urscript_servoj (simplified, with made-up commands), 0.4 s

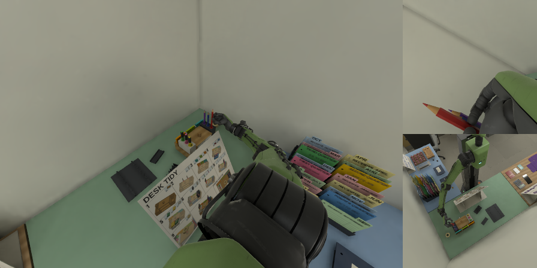R joints 1 53 40 53 149, 484 -585 186, 76 64 11, 65 -76 -4, 0, tips 18 35 106, 19 55 108, 7 44 64, -10 42 57. Torso joints 732. Base. Head -49 46. Camera 103 -60 708, 46 -52 -72, -75 -66 0
servoj([0.0251, 0.9250, 0.7063, 0.9303, 2.5986])
rq_move(255)
set_thumb([0.018, 0.035, 0.106])
set_index([0.019, 0.055, 0.108])
set_middle([0.007, 0.044, 0.064])
set_ring([-0.010, 0.042, 0.057])
set_torso([0.732])
set_base([0.000, 0.000, 0.0000])
set_head([-0.8509, 0.8002])

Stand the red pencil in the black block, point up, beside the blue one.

servoj([0.0208, 0.9317, 0.7152, 0.9263, 2.6048])
set_thumb([0.018, 0.039, 0.105])
set_index([0.019, 0.051, 0.106])
set_middle([0.007, 0.045, 0.064])
set_ring([-0.010, 0.042, 0.058])
set_torso([0.694])
set_base([0.000, 0.000, -0.0003])
